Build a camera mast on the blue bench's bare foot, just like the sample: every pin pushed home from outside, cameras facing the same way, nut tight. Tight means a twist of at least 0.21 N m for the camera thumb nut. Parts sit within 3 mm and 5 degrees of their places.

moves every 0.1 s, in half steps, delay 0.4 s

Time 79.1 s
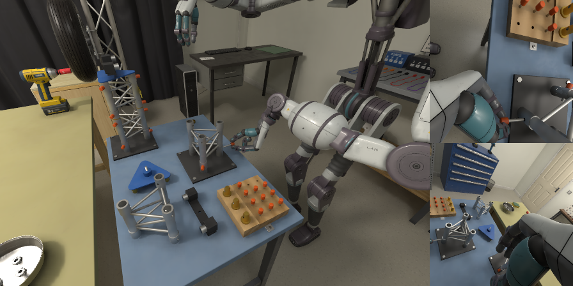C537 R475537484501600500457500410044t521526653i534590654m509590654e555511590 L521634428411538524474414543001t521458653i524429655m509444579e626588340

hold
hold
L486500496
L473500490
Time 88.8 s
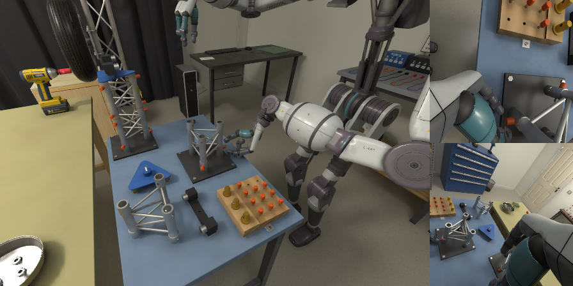C537 R474538484501600500457500410032t521520653i522592655m508555593e555511590 L516634426411538523473413541016t522466653i523416654m509445585e622586339

R503502496t501509498i502487498m500500497 L504470462528476492500m500499502
R512512486t500502500i500498500m501500500 L505468456527476494500m500499501
R525526472t500502500i500499500 L507468455525476494500
R535538457498500502500t501508498i501494498m500500499 L504464452526476492500
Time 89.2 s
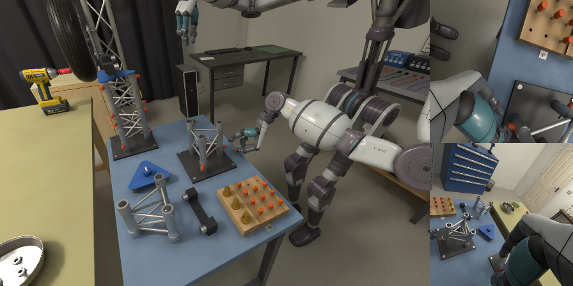C537 R475537484501600500457500410016t521532654i523583655m508555593e555511590 L520629421409539513463408515011t522464653i523419655m508446592e631588339

R543548444t499500500i500502500m499500500 L502464450528476492500
R545554436499500504500t500501501 L502464448528476492500
R541552432t499497501m500500501 L501464445527476494500e528492478
R538554427501500506500 L501464443527476494500e528492480
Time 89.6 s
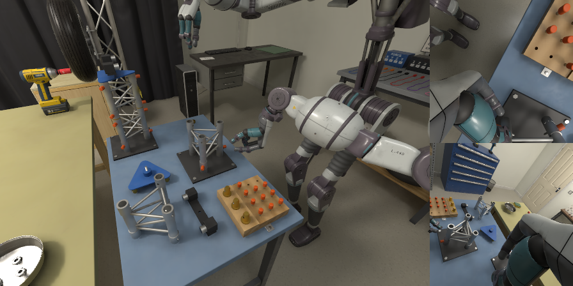C537 R478541479500600499457500410012t522534653i523579654m509555593e555513590 L521623412409542505458409493011t522464653i523419655m509446593e636587335

R534554424501500506500 L503464444526476492500e526488478
R531548422501500508500 L501460443526476492500e524484477
R529550420503502509500 L503464444528476492500e526484476
R529552418505502509500 L505468442528476492500e528486476
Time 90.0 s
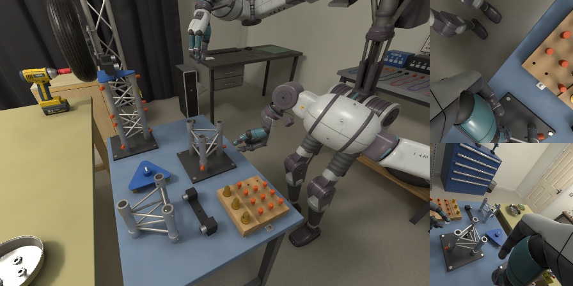C537 R489555463497600499457498410011t521536653i524580654m508555593e553525585 L522615399412547497457418463011t522464653i523419655m509446593e643585329

R527550417506502511500 L504466440528476492500
R525546417506502513500 L503464442527476494500
R526550415506502513500 L505468444526476492500
R526550415506502513500 L505468442526476492500
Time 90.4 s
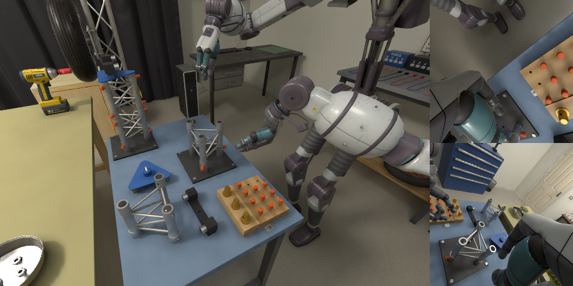C537 R495566446492600501457498410011t521535653i524580654m509555593e549541572 L523607386416554492461431439011t522464653i523419655m509446593e649581324

R525548417508502515500 L505468442527478494500e529488484
R525550417510504516500 L507470442527478494500e530490489
R528550415510504516500 L507472442528476492500e526490488
R528548415509504518500 L505472442528476492500e526488490
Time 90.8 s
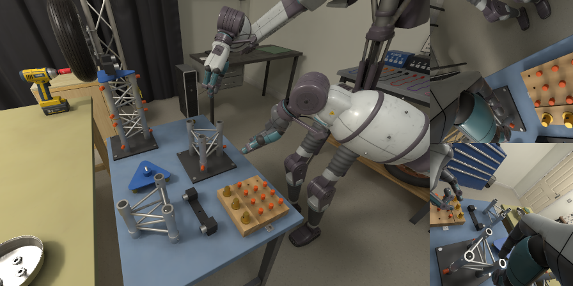C537 R500577428483598506455498411011t521535653i524580654m509555593e546557554 L524599373422561488471447420011t522464653i523419655m509446593e654578319

R527552417511502518500 L505474442528476492500e526490492
R527552417511502518500 L505474442527476494500e525492494
R529554418511504518500 L509478445527478494500e525494496
R529554418511506518500 L509476445527478494500e523494498
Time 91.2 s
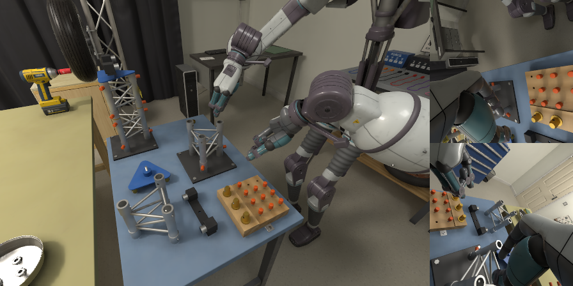C537 R504586412473596512453498412011t521535653i524580654m509555593e545567539 L526594362427567488482464408011t522464653i523419655m509446593e659576317

R531554418511506518500 L507476444528476492500e520496499
R531558422513504520500 L507480446528476492500e520498503
R530562424513504520500 L509482447528476492500e519500505
R532566428513504520500 L509482447527476494500
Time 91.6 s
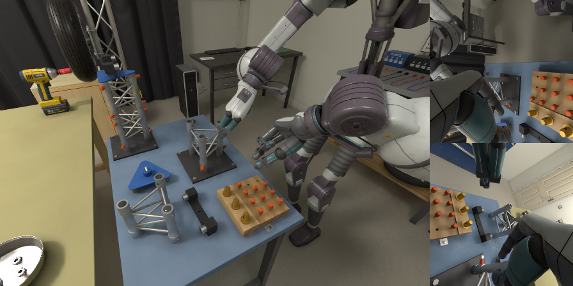C537 R510598392460589522450499413011t521535653i524580654m509555593e548580513 L528588349433574492499488401011t522464653i523419655m509446593e666574315

R533570432513504520500 L509484447527476494500
R527566448511504518500 L507484446527476494500
R518564466510504516500 L507486446527476494500
R508560485507502509500 L506486448527478494500
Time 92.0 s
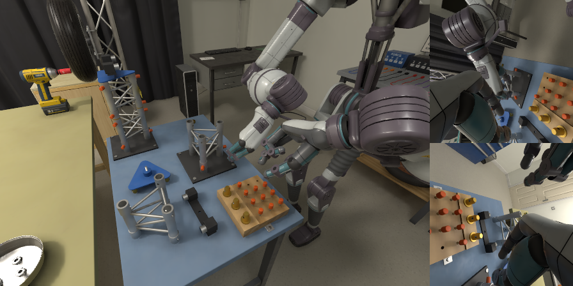C537 R516609377450581531447500415011t521535653i524580654m509555593e552584498 L530584338439579496515507401011t522464653i523419655m509446593e669573315

R503552496 L508488449527478494500
R500542502500500500500e504502503 L506490448525476494500
R500534502 L506494448526476492500
R500518502 L507494446528476492500
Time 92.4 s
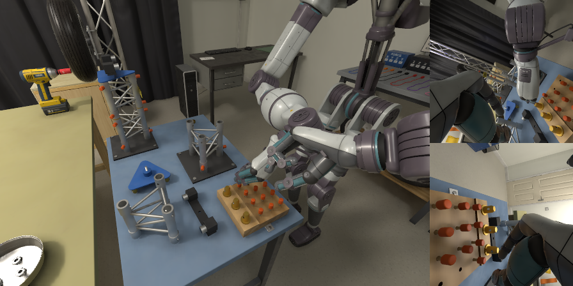C537 R520624367442571539444500417011t521535653i524580654m509555593e560588481 L532580325443582504535528411011t522464653i523419655m509446593e673574317

L507494444527474494500
L505496442525474494500e502510514
L505498442525476494500e498510512
L504500440525476494500e499506506
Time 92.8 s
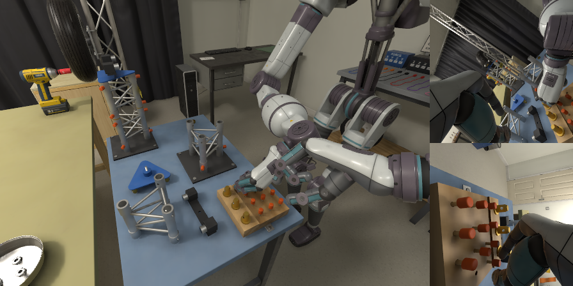C537 R520630367442571540444500417011t521535653i523580654m509555593e560589482 L533578316446584511550541424011t522464653i523419655m509446593e674574318

L502502436525476494500e500502502
L502498438521480495500
L501500443517484497500
R500502500 L501502458511488498500
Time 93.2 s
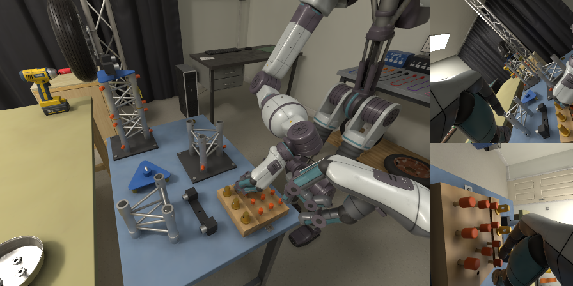C537 R520631367442571539444500417011t521535653i523580654m509555593e561589482 L535578303448583518564552444011t522464653i523419655m509446593e675576320

L500500472506492499500
L501500484
hold
hold
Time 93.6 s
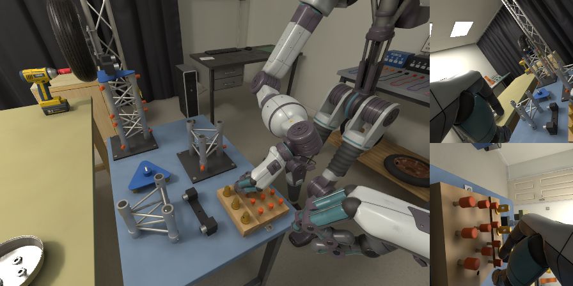C537 R520631367442571539444500417011t521535653i524580654m509555593e561589482 L535578289448582524573558463011t522464653i523419655m509446593e673576319

hold
Rt500503500i500499500
R500500498t500505500i500497500
hold
Rt500504500i500497500
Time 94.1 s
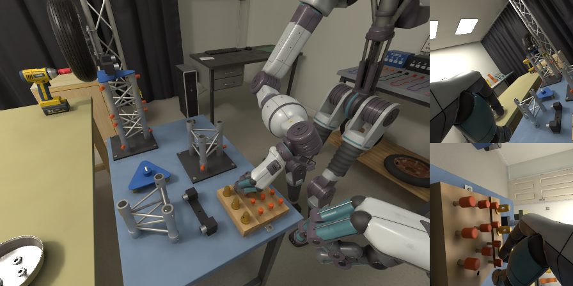C537 R520631367442571539444500417011t521535653i523580654m509555593e560589482 L535578287447581524574558465011t522464653i523419655m509446593e673576319

Rt500504500i500497500
Ri500497500
Rt500504500i500497500
Rt500504500i500496500
Rt500502499i500499499
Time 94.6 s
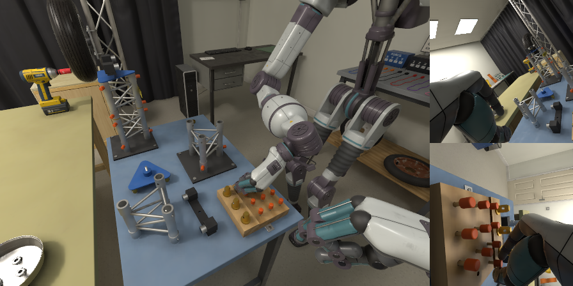C537 R520631367442571539444500417004t521541653i524577654m509555593e561589482 L535578287447582524574558465011t522464653i523419655m509446593e673576319

Rt501505498i501495498m500500498
Rt501508497i501492497m500499496
R500498500
R500478500m500500496
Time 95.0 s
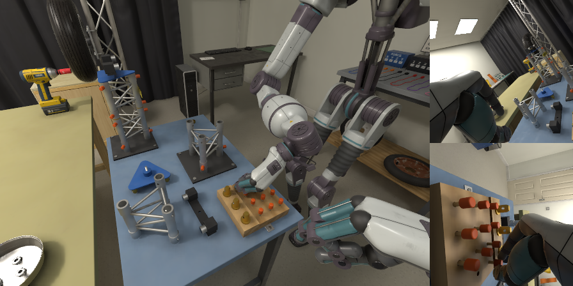C537 R520631367442571539444500417001t521543654i524575655m509555593e561589482 L535578287447582524574558465011t522464653i523419655m509446593e673576319

R500456500m500500496
R498442500498502498500m500500496
R492438501495502493500m500500496e484490499
R470436499488500486500e472486508
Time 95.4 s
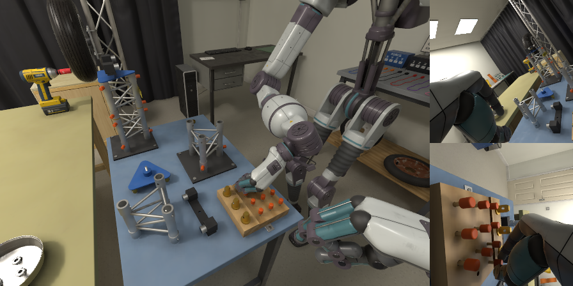C537 R520631367442571539444500417000t522544653i524574654m509554589e561589482 L535578287447582524574558465011t522464653i523419655m509446593e673576319

R443442499481500477500m500500496e467484517
R421458501478500472500e466482525
R406472505476500472500m500500496e465480529
R397486512476498472500e466478537
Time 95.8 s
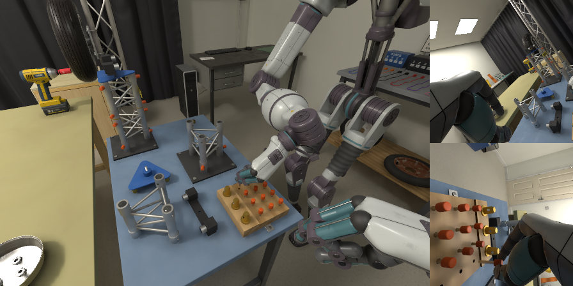C537 R519617367444574537444499417000t521544653i524574654m509554584e557587482 L535577287447581524574558465011t522464653i523419655m509446593e673576319

R395496522474498472500e467478543
R396502530474498472500m500501499
R398510540474498472500
R401514551474498472500
